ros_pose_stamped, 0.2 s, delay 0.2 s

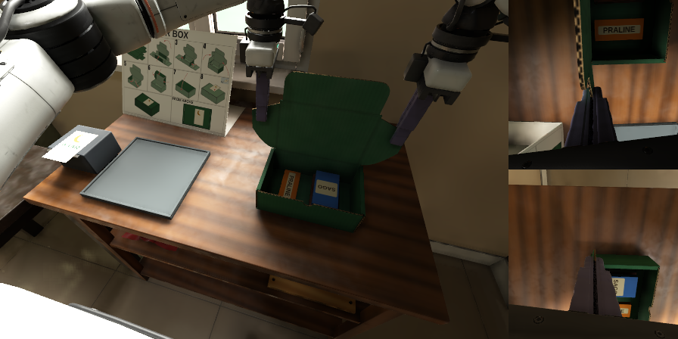R 592 -159 178, 1 0 -100, -99 11 -1, 2. L 591 139 178, 1 1 -100, -99 -12 -1, 2. Base. Head 17 47. Camera 146 23 479, 65 20 -73, 29 -96 0
right_pose: {position: {x: 0.5920, y: -0.1592, z: 0.1778}, orientation: {x: -0.667, y: 0.745, z: -0.001, w: 0.005}}
right_gripper: {position: 0.0017}
left_pose: {position: {x: 0.5915, y: 0.1387, z: 0.1777}, orientation: {x: -0.748, y: 0.663, z: 0.000, w: 0.005}}
left_gripper: {position: 0.0017}
base: {forward: 0.0000, left: 0.0000, turn_left: 0.000}
head: {pan: 0.294, tilt: 0.820}

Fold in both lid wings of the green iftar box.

right_pose: {position: {x: 0.5727, y: -0.1558, z: 0.1764}, orientation: {x: -0.548, y: 0.836, z: -0.015, w: 0.027}}
right_gripper: {position: 0.0000}
left_pose: {position: {x: 0.5730, y: 0.1349, z: 0.1773}, orientation: {x: -0.838, y: 0.544, z: -0.025, w: 0.020}}
left_gripper: {position: 0.0003}
